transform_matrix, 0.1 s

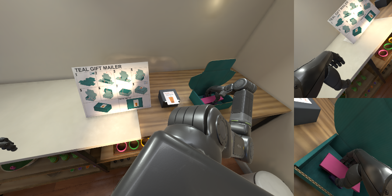R -51 -738 853, -4 -7 -100, 82 -57 0, 48, tips 16 11 124, 21 74 126, 4 74 126, -13 72 121, -28 90 109. L 502 134 953, 7 -12 -99, -43 89 -14, 52, tips 15 -13 124, 21 -80 126, 4 -80 125, -12 -80 122, -27 -83 109. Base. Head -56 46. Camera 59 -68 1371, 36 -58 -73, -82 -56 4
right matrix: 0.568 0.822 -0.045 -0.051 0.819 -0.570 -0.069 -0.738 -0.082 0.003 -0.997 0.853; gripper: 0.048; thumb: 0.016 0.011 0.124; index: 0.021 0.074 0.126; middle: 0.004 0.074 0.126; ring: -0.013 0.072 0.121; little: -0.028 0.090 0.109
left matrix: -0.901 -0.429 0.066 0.502 -0.434 0.892 -0.123 0.134 -0.006 -0.139 -0.990 0.953; gripper: 0.052; thumb: 0.015 -0.013 0.124; index: 0.021 -0.080 0.126; middle: 0.004 -0.080 0.125; ring: -0.012 -0.080 0.122; little: -0.027 -0.083 0.109
base: 0.000 0.000 0.000
head: -0.971 0.796

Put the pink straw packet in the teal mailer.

right matrix: 0.568 0.822 -0.045 -0.051 0.819 -0.570 -0.067 -0.738 -0.080 0.001 -0.997 0.852; gripper: 0.052; thumb: 0.016 0.009 0.124; index: 0.021 0.078 0.126; middle: 0.004 0.077 0.126; ring: -0.013 0.076 0.121; little: -0.028 0.094 0.107
left matrix: -0.901 -0.430 0.064 0.502 -0.434 0.892 -0.122 0.134 -0.005 -0.138 -0.990 0.953; gripper: 0.053; middle: 0.004 -0.081 0.126; ring: -0.012 -0.081 0.122; little: -0.027 -0.083 0.110
head: -0.970 0.796
